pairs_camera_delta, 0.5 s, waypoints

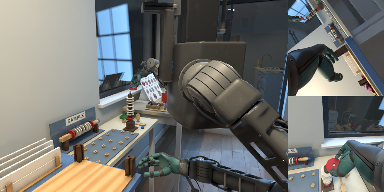R -77 -68 1415, -35 93 -6, -59 -18 79, 25, tips 15 19 124, 15 73 125, 7 45 63, -10 44 55. L 1 277 729, -94 9 -32, 33 21 -92, 45, tips 15 -17 124, 24 -77 126, 7 -77 125, -10 -40 66. Base. Camera 557, 0 -98 -22

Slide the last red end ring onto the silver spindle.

R: position x=-22 y=+15 z=-11 rotation rx=-1.8 ry=-0.5 rz=+2.1 grip=-16 thumb thumb_x=+1 thumb_y=+6 thumb_z=-1 index index_x=+1 index_y=-6 index_z=-1 middle middle_x=+0 middle_y=+0 middle_z=+0 ring ring_x=+0 ring_y=-1 ring_z=+1 | L: position x=+0 y=+0 z=+0 rotation rx=-0.3 ry=-0.2 rz=-0.1 grip=+1 thumb thumb_x=+0 thumb_y=+0 thumb_z=+0 index index_x=+0 index_y=+0 index_z=+0 middle middle_x=+0 middle_y=+0 middle_z=+0 ring ring_x=+0 ring_y=+0 ring_z=+0 | base forward=+0 left=+0 turn_left=+0.0
